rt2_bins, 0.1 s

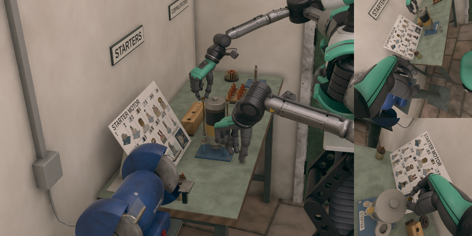R 517 -196 242, 0 0 -100, 66 75 0, 6, tips 15 31 124, 15 62 125, 6 43 74, -10 40 66, -21 39 59. L 273 370 343, 0 -1 -100, -64 77 -1, 24, tips 15 -27 124, 23 -67 125, 6 -66 125, -10 -41 66, -21 -39 60. Base. Camera 74 1404 956, 29 -85 -44, -95 -30 -5

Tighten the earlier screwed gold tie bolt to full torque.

0 128 128 128 128 128 125 242 128 131 128 128 126 128 128 128 128 128 128 128 128 128 128 128 128 128 128 128 128 190 128 128 128 128 128 128 128 128 128 128 128 128 128 128 128 128 128 128
